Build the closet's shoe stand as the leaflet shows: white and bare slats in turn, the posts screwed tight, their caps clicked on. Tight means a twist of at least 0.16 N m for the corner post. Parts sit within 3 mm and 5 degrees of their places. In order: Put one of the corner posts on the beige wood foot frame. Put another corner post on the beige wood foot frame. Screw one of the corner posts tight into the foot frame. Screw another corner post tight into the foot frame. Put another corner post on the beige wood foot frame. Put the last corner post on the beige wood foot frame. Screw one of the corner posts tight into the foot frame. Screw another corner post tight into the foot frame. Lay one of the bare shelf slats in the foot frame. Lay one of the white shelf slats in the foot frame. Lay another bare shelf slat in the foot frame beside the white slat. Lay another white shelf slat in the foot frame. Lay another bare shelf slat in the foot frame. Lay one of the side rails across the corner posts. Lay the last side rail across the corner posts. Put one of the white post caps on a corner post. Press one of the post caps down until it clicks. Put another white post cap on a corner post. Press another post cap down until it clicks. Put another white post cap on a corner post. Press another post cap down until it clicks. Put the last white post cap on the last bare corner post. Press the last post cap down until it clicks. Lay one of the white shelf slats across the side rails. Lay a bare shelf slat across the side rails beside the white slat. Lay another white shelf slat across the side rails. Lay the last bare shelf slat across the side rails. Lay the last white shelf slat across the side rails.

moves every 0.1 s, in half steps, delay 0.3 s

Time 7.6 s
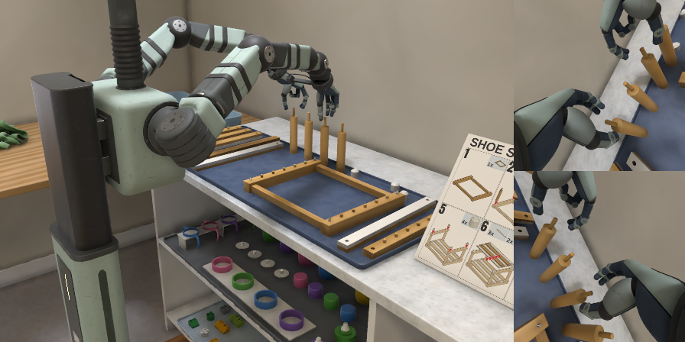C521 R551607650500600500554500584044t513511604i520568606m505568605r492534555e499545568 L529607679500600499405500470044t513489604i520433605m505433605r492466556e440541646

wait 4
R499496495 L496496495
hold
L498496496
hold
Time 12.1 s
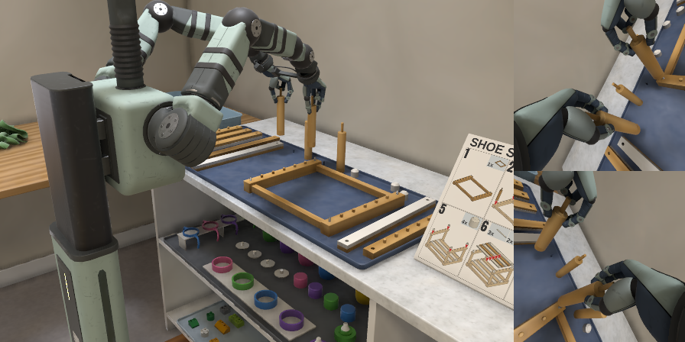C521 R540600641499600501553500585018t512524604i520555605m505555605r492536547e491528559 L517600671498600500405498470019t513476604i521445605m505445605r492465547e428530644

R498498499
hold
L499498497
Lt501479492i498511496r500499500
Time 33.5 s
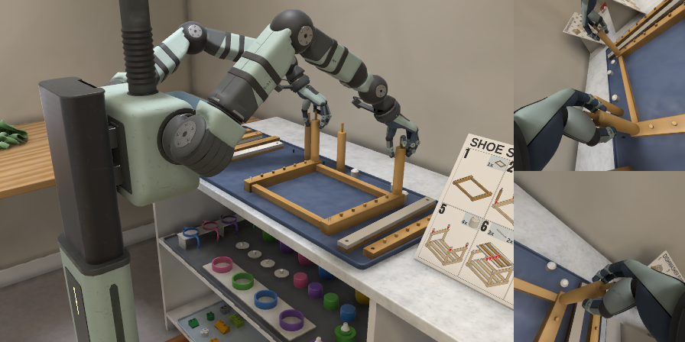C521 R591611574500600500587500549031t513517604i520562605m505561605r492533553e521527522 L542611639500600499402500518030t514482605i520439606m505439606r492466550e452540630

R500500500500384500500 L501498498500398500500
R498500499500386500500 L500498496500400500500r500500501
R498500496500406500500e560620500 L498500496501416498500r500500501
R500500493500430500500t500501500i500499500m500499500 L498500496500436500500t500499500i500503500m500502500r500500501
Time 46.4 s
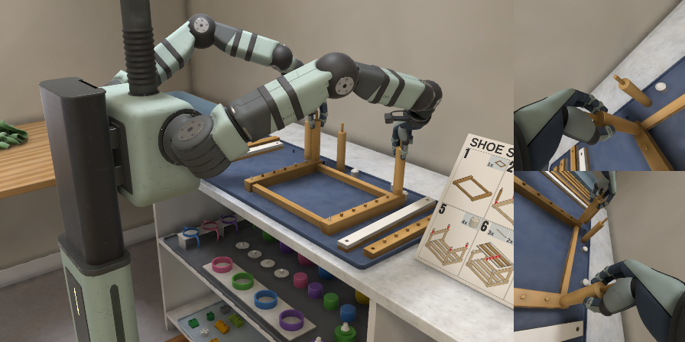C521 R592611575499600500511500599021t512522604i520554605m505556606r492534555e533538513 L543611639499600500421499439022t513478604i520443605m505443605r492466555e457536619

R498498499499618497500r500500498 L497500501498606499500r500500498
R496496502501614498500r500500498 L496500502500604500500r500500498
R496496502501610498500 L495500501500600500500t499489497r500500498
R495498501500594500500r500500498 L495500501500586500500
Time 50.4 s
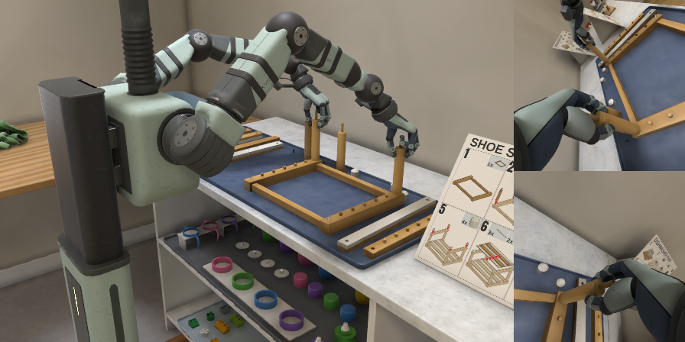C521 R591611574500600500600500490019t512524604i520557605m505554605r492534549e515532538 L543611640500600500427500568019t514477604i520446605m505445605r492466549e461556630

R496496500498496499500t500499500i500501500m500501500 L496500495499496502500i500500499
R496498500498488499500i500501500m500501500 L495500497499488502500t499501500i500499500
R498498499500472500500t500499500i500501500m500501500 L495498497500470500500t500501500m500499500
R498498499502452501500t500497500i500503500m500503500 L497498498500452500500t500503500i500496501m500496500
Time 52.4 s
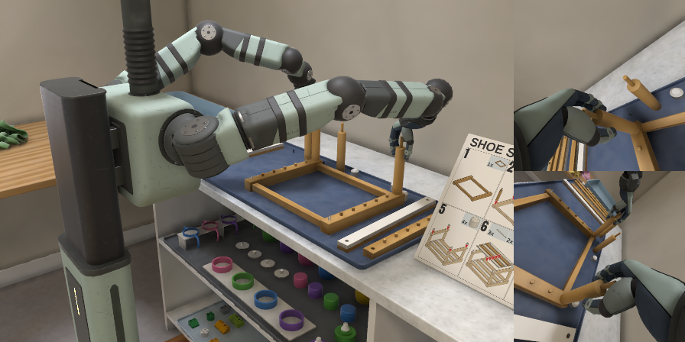C521 R592611575500600500457500590029t513518604i520560606m505560605r492534555e543563516 L543611639500600500454500411030t513482604i520440606m505439606r492466555e467540608

hold
Rm501500500 Lm501501500
Lt500497500i500502499m501500500r500500501
L499498502t500495500
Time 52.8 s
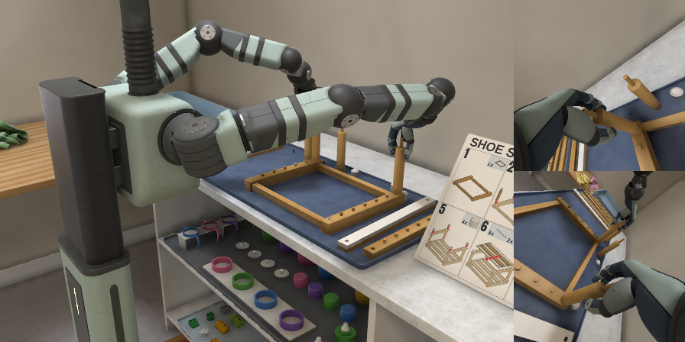C521 R592611574500600500455500589029t513518604i520560606m505560605r492534555e543563516 L543611639500600501453501412030t513482604i520439606m505439605r492466555e467540608

L498498503500504500500i500501500
L496498502500506500500t500496500i500499500m499500500
R494498499 L496498502500514500500t499500500i500499500
Rm499500500 L496498502500532500500t500496499i500502500m499503500r500500499
L495500504500554500500t500499500m500502500r500500499
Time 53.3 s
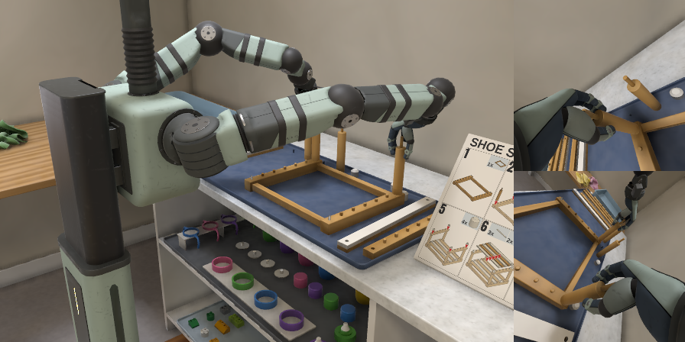C521 R592611574500600500455500589029t513518604i520560606m506561605r492534555e543563516 L544611639500600501452500412025t513477604i520440605m506439605r492466556e467540608

L495500504498578499500t500501500i500504500m500505500r499500500
Rm500499499 L494498506498596499500i500505500m500505500e448502578
L494498506500604500500i500505500m500502500r500500501
Rm500499500 L498500503500606500500t500496499i500501499r501500500
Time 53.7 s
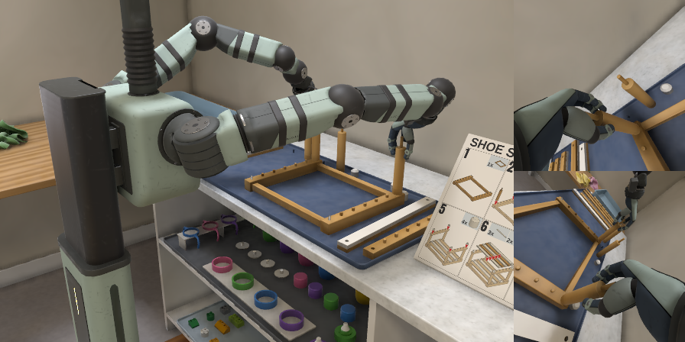C521 R592611574500600500455500589030t513518604i520560606m505561606r492534555e543563516 L544611640500600500421500438023t513477605i520442605m505441605r492466555e459536618

L497500501500606500500t500491498i499503499m500502499r501500498
L496498500500604500500t501486496i499505498m500505498
L495498501500596500500r500500497
L497500501498588499500t500488497i499507498m500505498
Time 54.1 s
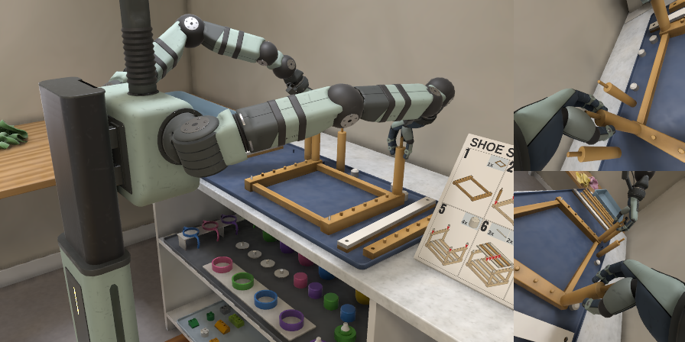C521 R592611575500600500455500589029t513518604i520560606m505560605r492534555e543563516 L544611641499600500400499502022t513478604i520443605m505444605r492466555e452541629

L497500501500574500500t500489497r500500498
L496498500500558500500t500491498i499506499r500500498
L494500499500532500500t500496499i500503499m500502499r500500499
Lt499500500i501500500m500499500r500500501
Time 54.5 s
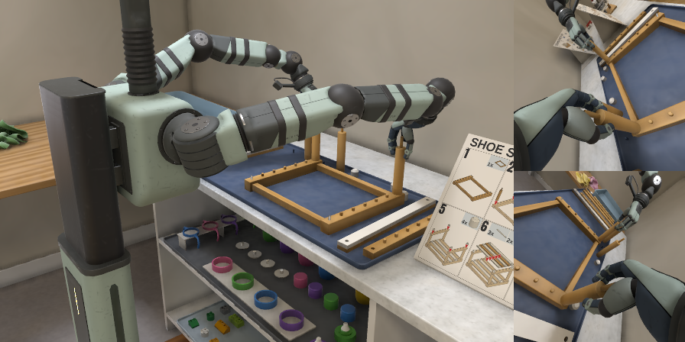C521 R592611574500600500455500589029t513518604i520560606m505560605r492534555e543563516 L544611641500600500429500571020t514475604i520443605m505444605r492466552e461556630

L492500498500498500500t499501500i500499500
Rm501500500 L492498498500492500500m500499500
L494498499500476500500t500501500i499499500m500499500
L496498500500454500500t500502500i500498500m500498500
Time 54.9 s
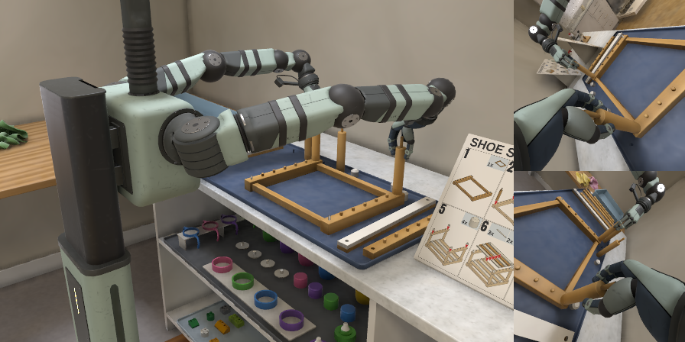C521 R592611574500600500455500589029t513518604i520560606m505561605r492534555e543563516 L544611641500600500440500580022t514476604i521442605m505443605r492466552e465563628

L494498499500430500500
L495498497498410499500e454432508
L497498498500396500500t500502500r500500501
Rm499500500 L498498496500390500500t499503500i500501500r500500502
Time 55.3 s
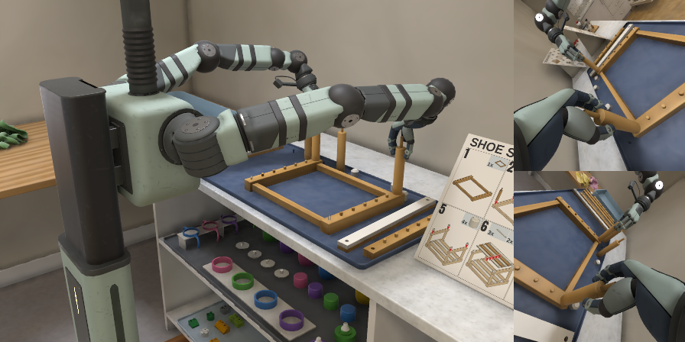C521 R592611574500600500455500589029t513518604i520560606m506561605r492534555e543563516 L544611641499600500422499562025t514478604i520440605m505441605r492466552e457550631

L499498497501388498500r500500502
L500498496503388499500m500499500r500500502e535484447
L500498496502388501500
L500498496500388500500
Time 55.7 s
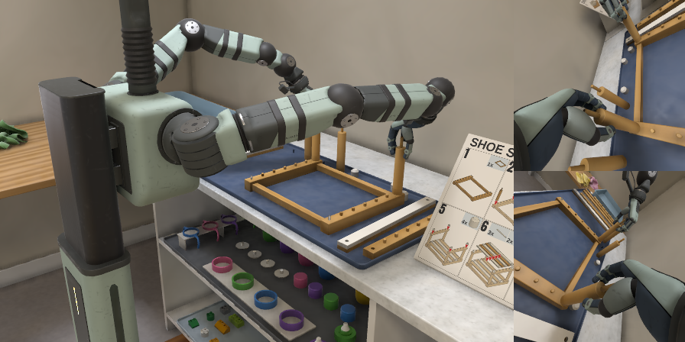C521 R592611574500600500455500589029t513518604i520560606m505561605r492534555e543563516 L543611641499600499401499488028t513480604i520439605m505440605r492466554e452538627

L500498493501402498500
L500500493501426498500
L498500496500454500500
L497500498500480500500
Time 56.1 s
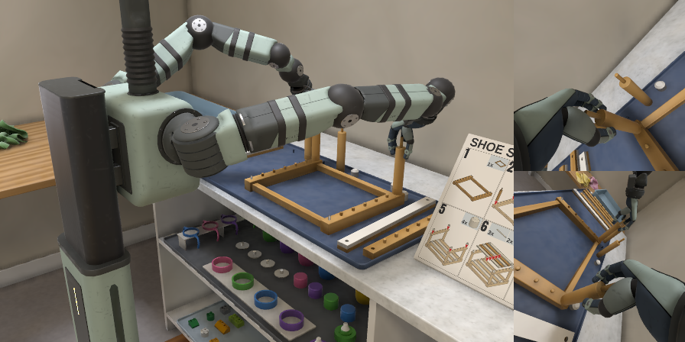C521 R592611574500600500455500589030t513518604i520560606m505561606r492534555e543563516 L543611640500600500449500414029t513481604i520440605m505439605r492466555e466541611

Rm501499499
hold
Rm500499500
hold
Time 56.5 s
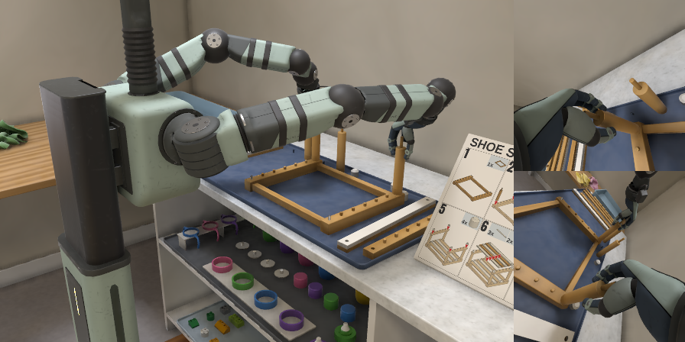C521 R592611574500600500455500589030t513518604i520560606m505561605r492534555e543563516 L544611640500600500469500405029t513481604i520440605m505439605r492466555e471545604

hold
R495500497
hold
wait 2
R497496501 L495498501
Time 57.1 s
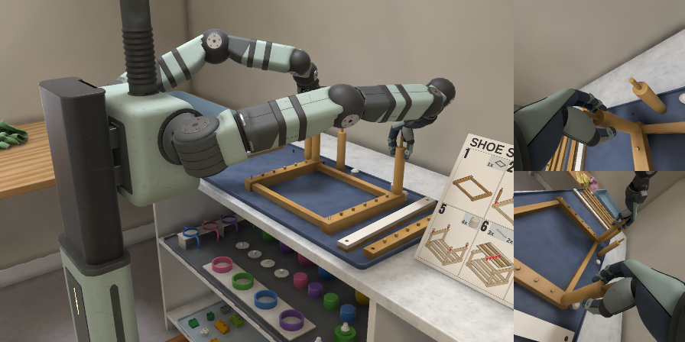C521 R592611574500600500455500589029t513518604i520560606m505561605r492534555e543563516 L544611639500600500468500405029t513481604i520440605m505439605r492466555e471545604

R498496503 L494498503
R495496504
hold
hold
Rt500501500i500497500m500498500 Lt500499500i500502500m500501500
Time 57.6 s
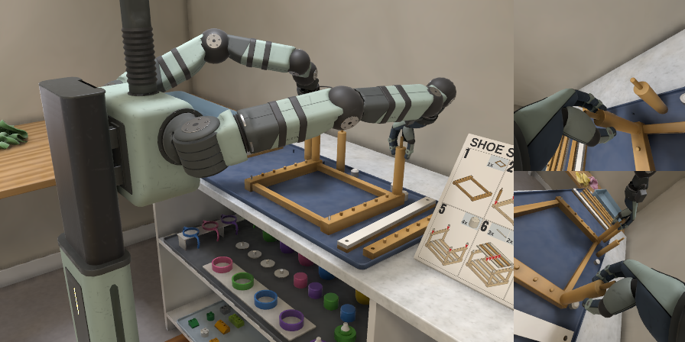C521 R593611575500600500455500589029t513518604i520560606m505560605r492534555e543565517 L543611640500600500468500405029t513481604i520440605m505439605r492466555e471545604

Rt500505500i500493500m500495500 Lt500496500i500505500m500505500
Rt500508500m500495500 Lm500508500
Rt500504500i500498499m500497500 Lt500496500m500505500
Rt500499500i500497499 L496500500t500496500i499500500m500499500
Rt501511497i499491498m500494498r500500499 Lt500494499i499504499m500503499
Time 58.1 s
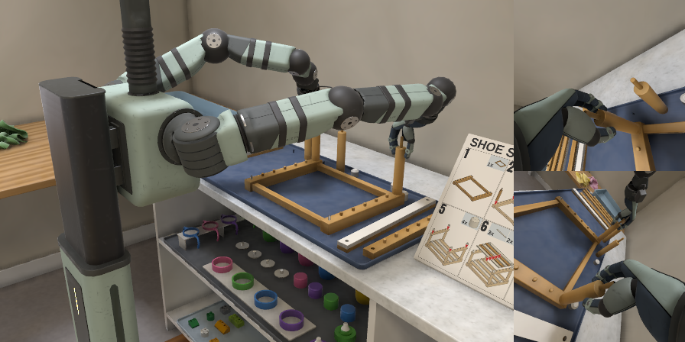C521 R593611575500600500455500589024t513521604i520558606m505558606r492534555e543565517 L543611640500600500468500405024t513479604i520442605m505442605r492466555e471545604

Rt502522492i498485496m500489495r500500497 Lt501484495i498510497m500509496r500500498
Rt503529488i497481494m499484493 Lt503474490i498516495m500515494
Rm499485493 Lt503472488i498516494m500515493r500500497
Ri497481493r500500498 Lt503472488i498517495
R496498500t504528488r500500498 Lr500500498
Rr500500498 L497498498500502500500r500500498
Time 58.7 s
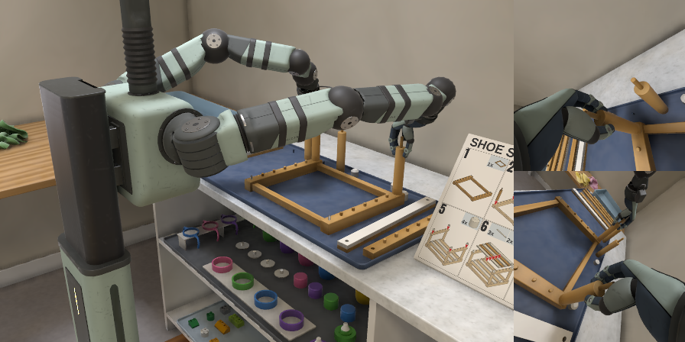C521 R592611575500600500455500589018t512525604i520555606m504555605r492534552e543565517 L543611640500600500468500405018t513476604i520445605m506445605r492466553e471545604

R496498500501502498500 Li497516494r500500498
R496498500501508498500m500486494r500500498 L497500501500508500500
R495498497498516499500 L497500501500516500500m499515494r500500498
R494500499498524499500 L497498501500524500500
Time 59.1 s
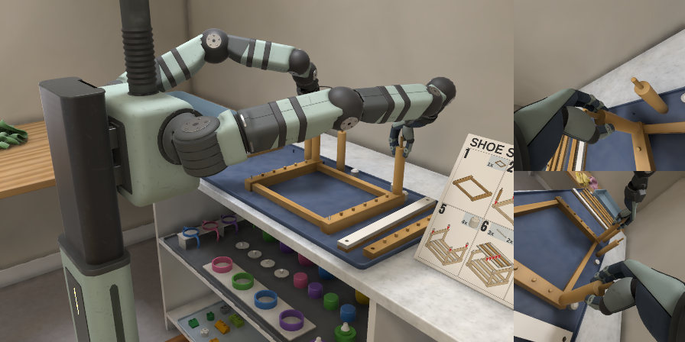C521 R593611575500600500455500589017t513525604i521555606m504554605r492534550e543565517 L543611640500600500468500405018t513476604i521445606m506445605r492466551e471545604

R494500499500528500500m500487494r500501498 L496498500500528500500
R495500497500522500500 L496500500498522499500r500499499
R497500498500516500500 L496500500498516499500
R497500498500512500500 L497498498500512500500
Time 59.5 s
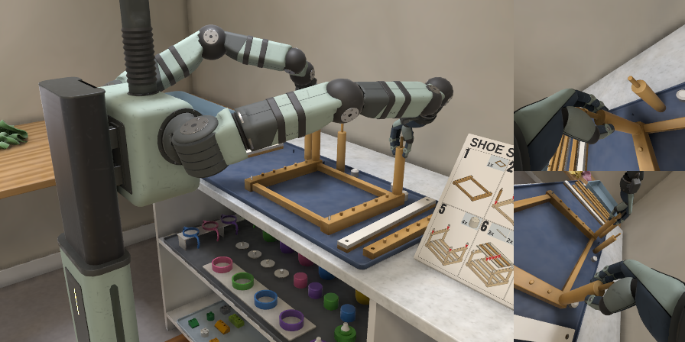C521 R593611575500600500470500595017t512524604i521555606m504554605r492534548e542556513 L543611640500600501452501412018t513476604i521445605m506445605r492466549e467541609

R496500500500510500500t504527488r500501500 L497498498500510500500
R496500500501510498500 L498498499500510500500r500499499
R496500500501512498500 L498498499500512500500
R496500500500520500500 L496498500500520500500
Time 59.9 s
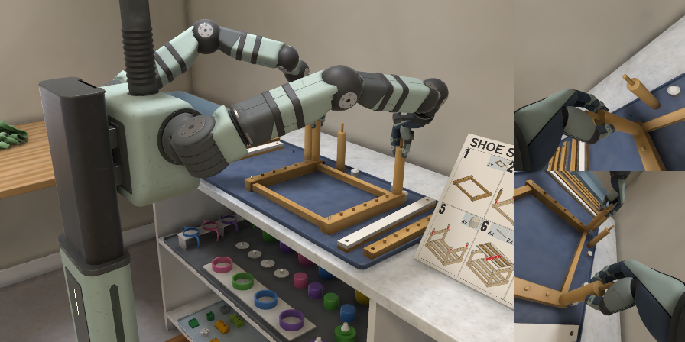C521 R593611575500600500479500598017t512525604i521555606m504555605r492535547e541552512 L543611640500600500445500417018t513476604i521445605m506445605r492465548e465540612

R496500500500526500500 L497500501500526500500
R496500500498522499500 L497500501500522500500
R497500498498516499500t505528488m500487495 L496498500498516499500
R497500498500512500500 L497498501498512499500
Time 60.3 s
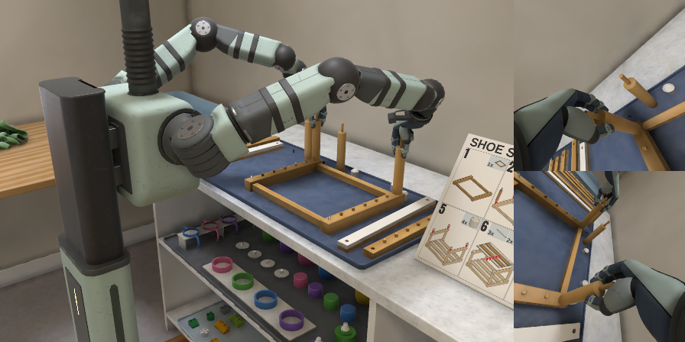C521 R592611575500600501494499600017t512524604i521554606m504554605r492536547e538546511 L543611640500600501433500426018t513476604i521445605m506445605r492464547e462538615

R497500498500510500500 L498498499500510500500
R497500498500510500500 L497498498500510500500
R497500501500512500500 L497498501500512500500t504472488
R496500500500520500500 L497498501500520500500
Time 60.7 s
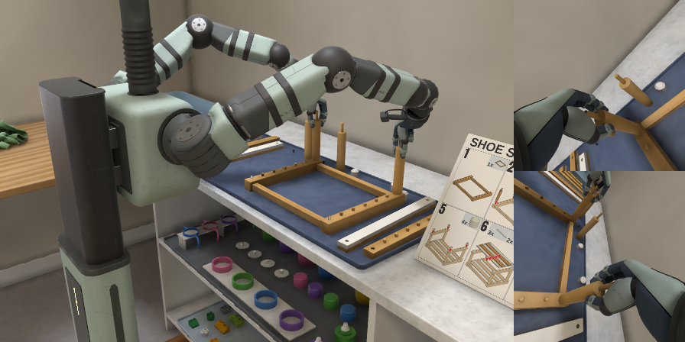C521 R592611575500600500503500600017t512524604i521554606m504555605r492536547e537543511 L543611640500600500426500433018t513476604i521445605m506445605r492464547e460537618

R496500500500528500500 L497498501500528500500
R496500500498532499500t506527489m500488495 L497498501500532500500
R497500498498532499500 L497498501500530500500
R497500498500524500500 L497498501500522500500
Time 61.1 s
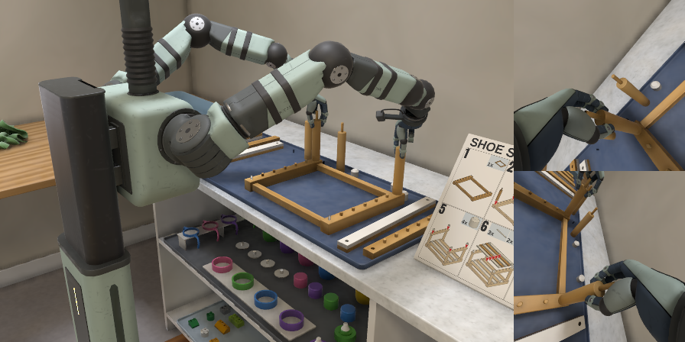C521 R592611575500600500516500599017t512524604i521554606m504554605r492536547e534539511 L543611640500600500418500443018t513476604i521445605m506445605r492464547e457537621

R497500498500514500500 L497498501500514500500
R497500498500510500500 L498498499500512500500
R496500500500510500500 L496498500500512500500
R496500500500510500500 L496498500498510499500
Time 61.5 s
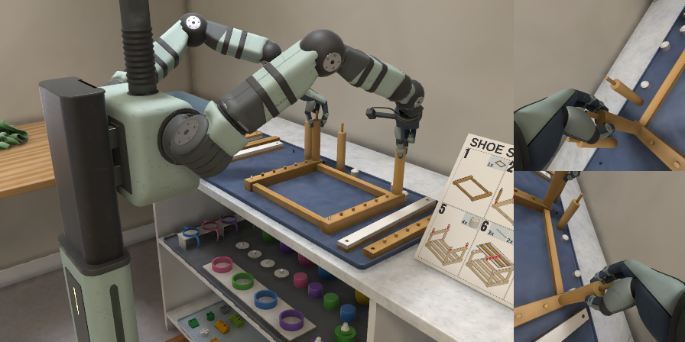C521 R592611575500600500536500593017t512524604i521554606m504554605r492536547e531535512 L544611641500600501408500461018t514476604i521445605m506446605r492464547e454537624

R496500500500512500500 L497498501500512500500
R496500500500520500500 L497498501500520500500
R496500500500528500500 L497498501500528500500e495516520
R496500500498532499500 L497500501500530500500
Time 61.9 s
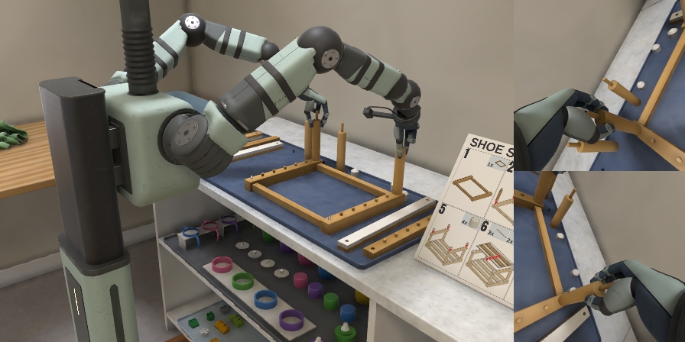C521 R592611575500600500544500590017t512524604i521554606m504554605r492536547e530533512 L544611641500600500405500469018t514476604i521445605m506446605r492464547e453537625

R496500500498532499500 L496500500500532500500
R496500500500532500500 L496498500500532500500t502479492i497511496m498510495
R496500500500532500500 L496500500500532500500t503478492i497512496m498511495
R496500500500532500500 L496500500500532500500t502480493m499510496
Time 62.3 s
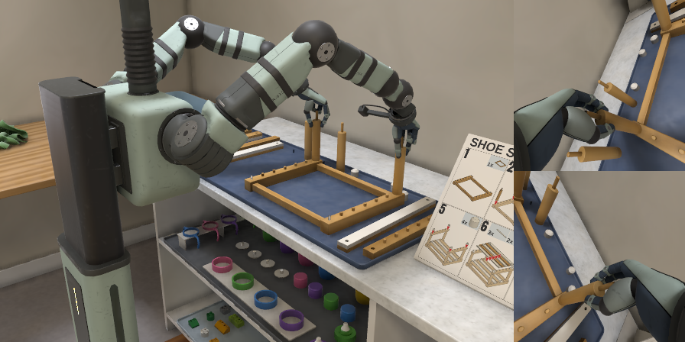C521 R592611575500600500563500578017t512524604i521554606m504554605r492536547e527530515 L544611641500600500400500491018t514476604i521445605m506446605r492464547e452540629

R496500500500532500500 L496498500500532500500t501477491i497514496m500510496
R497500501500532500500 L496500500500532500500t501474489i497516495m500512495
R497500501500532500500t507527489i495481493 L496500500500532500500t501472488i497517494m500513494
R496500500500532500500 L496500500500532500500i498518494
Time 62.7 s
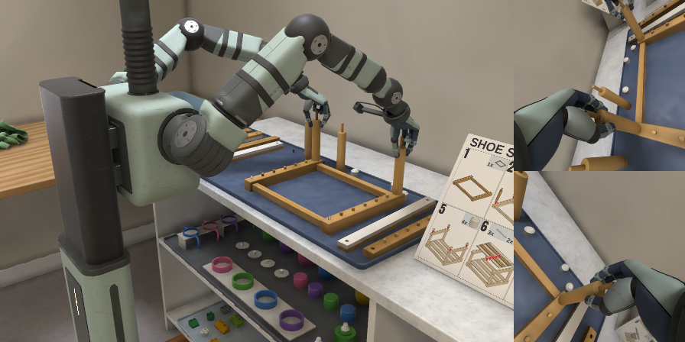C521 R592611575500600500580500560017t512524604i522554606m504554605r492536547e524528518 L544611641500600501401500516018t516476604i520444606m504446605r492464547e452542631

R497500498500532500500 L496500500499530502500t500473488
R498498499500494500500 L497498498500492500500
L497498498
Rt509527489i499482493
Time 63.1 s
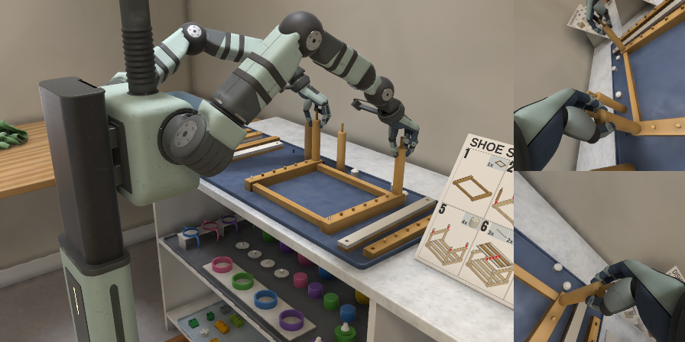C521 R592611575500600501592500540018t510524604i519554606m504555605r492536547e521528523 L544611641500600500408500539018t516475604i521444606m504446605r492464547e454546632

L498498499500500500500
hold
R497498501500502500500i496481493m501490496 L498498499500502500500t500477491i496515495m501511495r499499499
R497498501500510500500 L498502499500508500500t499481493i497513496m501509496
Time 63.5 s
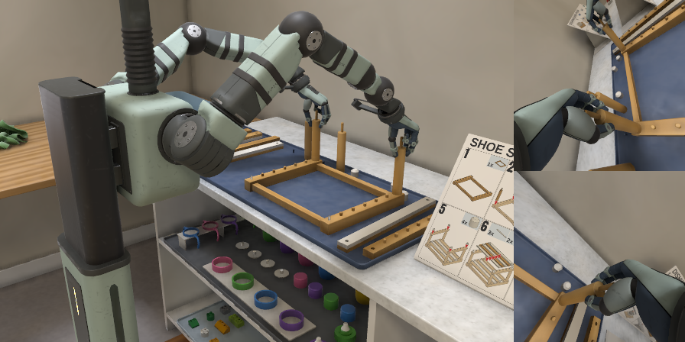C521 R592611575500600500588500548018t512524604i520554606m504554605r492536547e522528521 L543611641501600500405500530017t514475604i522444606m504446605r492464547e453544631

R497498501500518500500i497482493 L497502498500516500500
R497498501501522498500t507526490 L497502498499524502500
R497498501501522498500 L498502499499528502500t501479492m500510496r500500501
R497498501500514500500 L497502501500524500500t501477491i497513495m500511495
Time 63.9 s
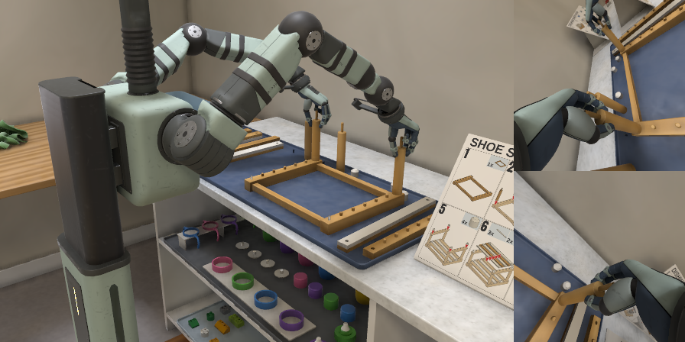C521 R592611575500600500591500541018t512524604i519555606m505554605r492536547e521528523 L543611641501600500407501536018t513476604i521445606m504446605r491463546e453545632

L496502500500516500500t502475490i497515495m500512495
L497502498502510501500t502472488i496516494m500514494
Rt510525490m499490496 L497502501502510501500
L497502501500510500500
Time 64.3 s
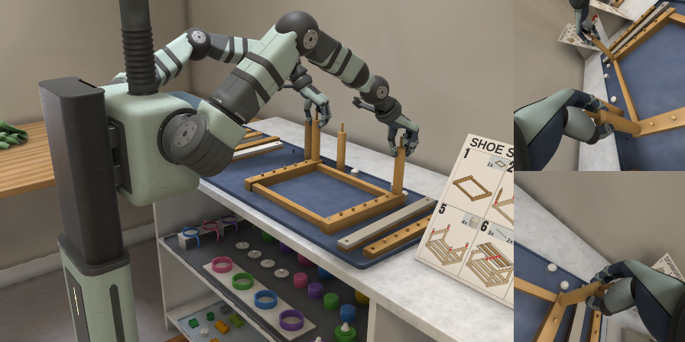C521 R592611575500600501595500532018t510524604i521554606m506554605r492536547e520528525 L544611641500600500414501552018t513476604i521445605m504446605r491463547e456549631

L497502501500512500500
L497502501500520500500
Rt511525490 L497500501500528500500
L497500501500532500500
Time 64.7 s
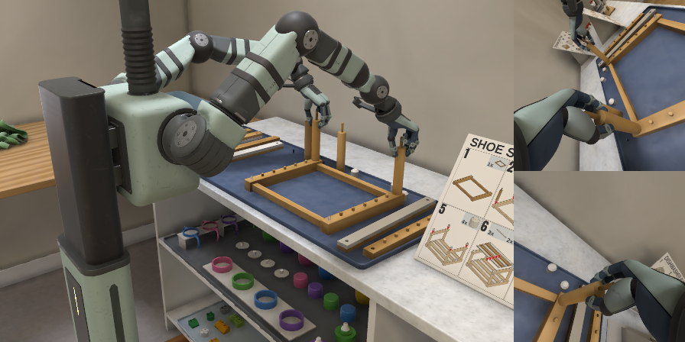C521 R592611575500600501595500532018t510524604i521554606m505554605r492536547e520528525 L544611641500600500418500557018t513476604i520445605m504446605r491463547e458551631

L497500501500530500500
L497500501500516500500
hold
hold
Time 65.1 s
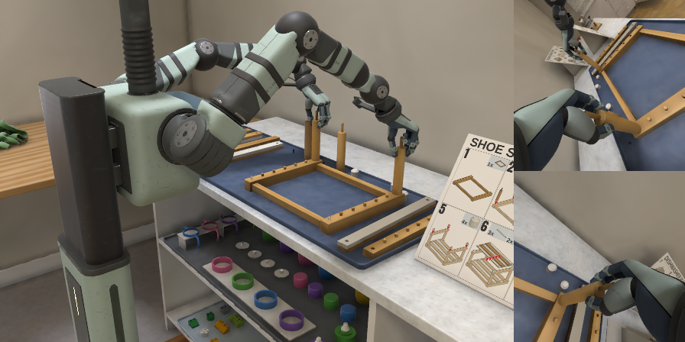C521 R592611575500600501595500532018t511524604i521554606m505554605r492536547e520528525 L544611641500600500434500575018t513476604i520445605m504446605r491463547e463559629

Rt512525490 L496500500500500500500
hold
R498498503
hold
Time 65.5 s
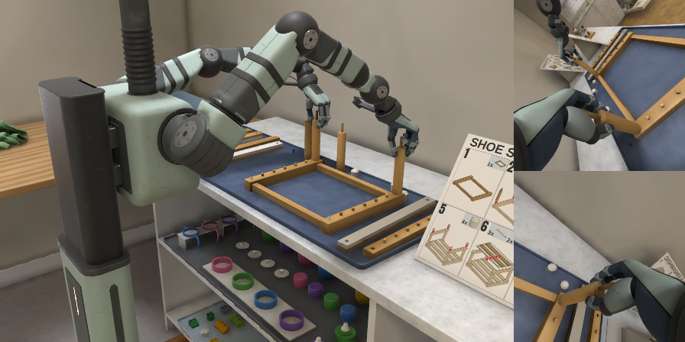C521 R592611575500600501595500532018t512524604i521554606m505554605r492536547e520528525 L544611641500600500435500576018t513476604i520445605m504446605r491463547e463560629

R498498503
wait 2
L496502500500492500500t500479492i499512496m501509496
L496504500500484500500t500494498i500504499m500503499
L495504501500482500500t500501500i500499500m499500500
Rt512526490 L495502501500482500500i499499500m499499500
L497502501500488500500t501501500i499499500
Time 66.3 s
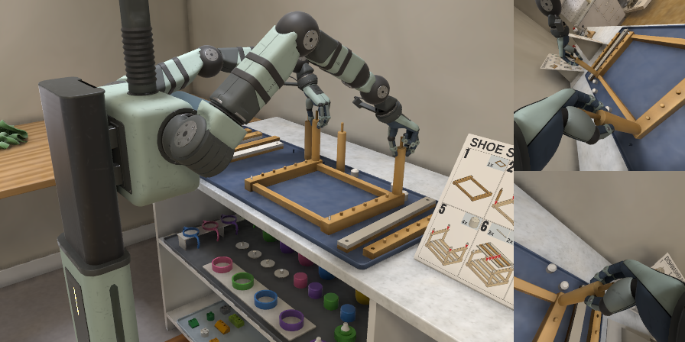C521 R592611575500600501595500532018t512523604i521554606m505554605r492536547e521528525 L544611641500600500432500574018t512476604i520445605m504446605r491463547e462557630

L497500501500494500500i499499500m500499500
L496500500500496500500t501503500i500497500m500497500
L496498500500490500500t500505500i500496500m501495500r500501503
L496496500501474498500t500504500r501502505
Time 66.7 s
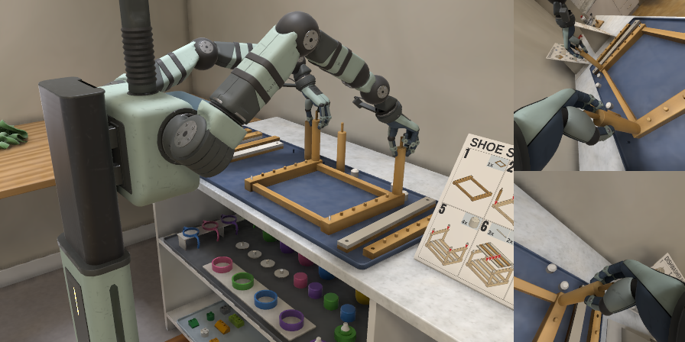C521 R592611575500600501595500532018t513523604i521553606m505554605r492536547e521528525 L544612641500600500425500566023t513478604i520442606m503444605r491463547e460555630

L497496498501454498500t500502500i500499500m501498500r501502506
Rt511525490m500492497 L497496498500430500500i500501500m501499500r500502505
R497498501 L497498498500410500500m501500500r500501503
L497496498500400500500e488460481
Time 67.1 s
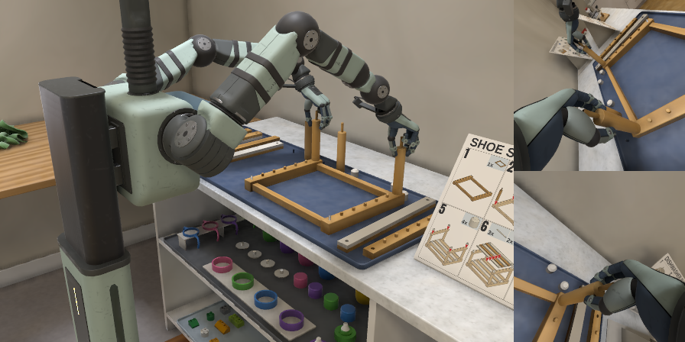C521 R592611575500600500595500532018t513523604i521553606m505554605r492536547e521528525 L544612641500600500416500554031t513482604i520439606m504440605r491465551e456548631

L497496498500400500500r500500501
L498498496500400500500
Rt493519492i498490496m500488494 L500498496501398498500t500499500
Rt491507498i499496499m500492496 L500496496501398498500
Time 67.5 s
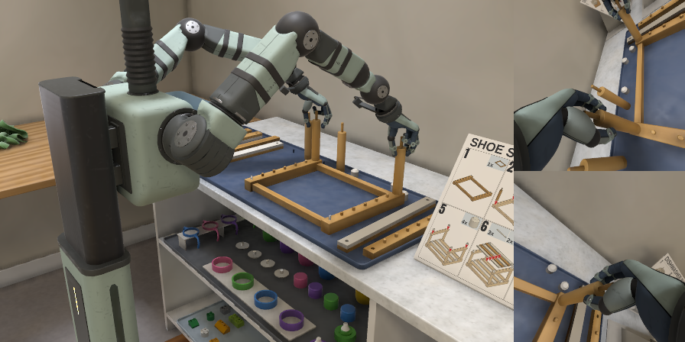C521 R592611576500600501595500532015t521525604i521552605m505554605r492536547e521528525 L543611641500600500401499489030t513482604i520440606m505440605r492466555e452539627

Ri499495499m499492497 L498496496500402500500
Rm499495498 L498498496500420500500
Rt494504499i500494498m500496499 L499500495500442500500
Rt493500501i500496499m500497500 L498500496500468500500
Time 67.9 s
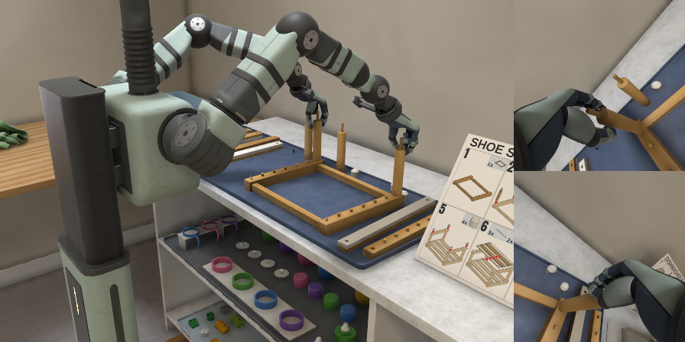C521 R592611576500600501595500532000t521540600i519546604m505547603r492536547e520528525 L543611641500600500436500423030t513482604i520440606m505440605r492466555e464539612

Rt493497502i500497500m500499501
Rt493496502i500498500
Rt493496502r500500501
R497498498500500500500t494496501m500499500r500499502
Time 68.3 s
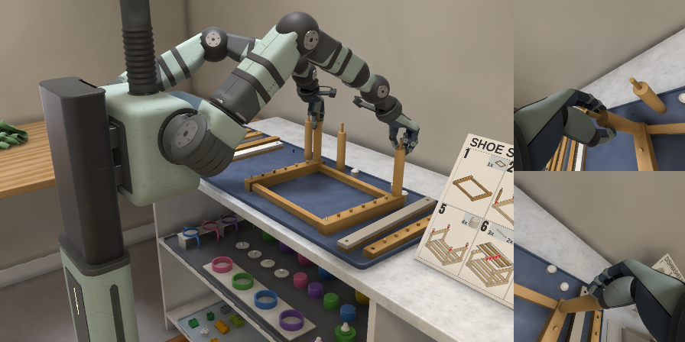C521 R592611576500600501595500532000t520538601i519546605m505547604r492536547e520528525 L544611640500600500468500405030t512482604i520440606m505440605r492466555e471545604

Lt500500501
Rr500499502
Ri500501500m500501500
Ri500499500m500499500r500500502 Lm500499500
R496500495498494499500t496495501i501503500m500503500 Lt500503500i500496500m500496500
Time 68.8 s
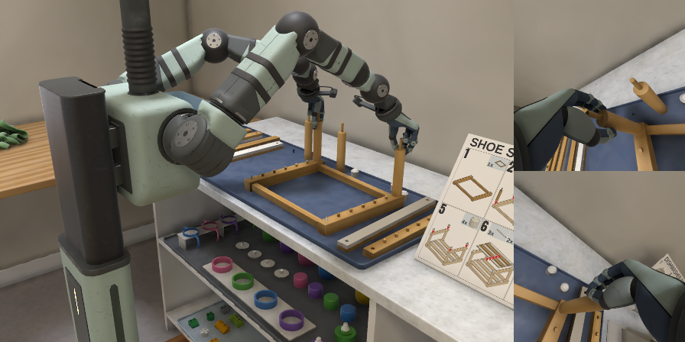C521 R592610576500600501595500532000t517534603i519545605m505547605r491535549e520528525 L544611640500600500467500406030t513482605i520440606m505440605r492466555e471545604

R497502494498486499500t496486502i501512501m500512501 Lt500507500i500493500m500493500
R498502492500482500500t496479502i500517501m500518501r500500502 L499498495
R498500492500482500500t496479501i500519500m500516500 L502498489
R499500495500488500500t496483500r500499504 L502500489
Lt500496500i500501500m500501500
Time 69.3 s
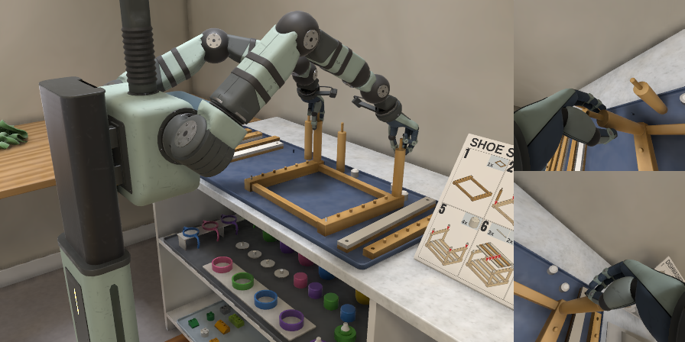C521 R592611576500600501592500538013t516528604i520552605m505555605r491535551e521528523 L544611640500600500467500406039t512486605i520435606m505435605r492466555e471545604

Rt499498500i500502500 Lt500495500i500505500m500505500
Rt500502500 Lt500493499i500503500m500503500
Lt500499499m500501500
Rt500502500 Lt500499500i500502500m500501500
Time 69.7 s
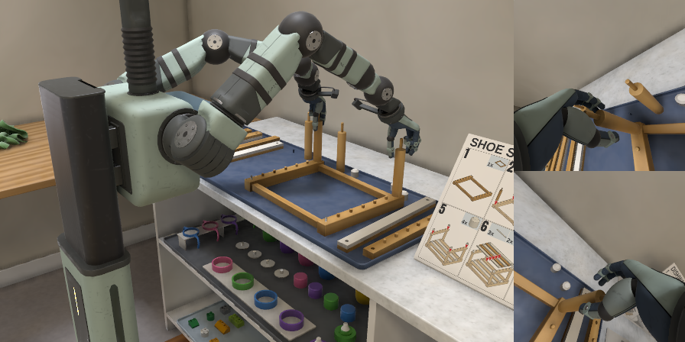C521 R592611575500600501589500545047t512508605i520568605m505567605r491534555e522528522 L545611638500600500467500406039t512486605i520434606m505434605r492466555e472546603

Lm500502500
L496498500
R495498493
R492498482498500499500
R491496483
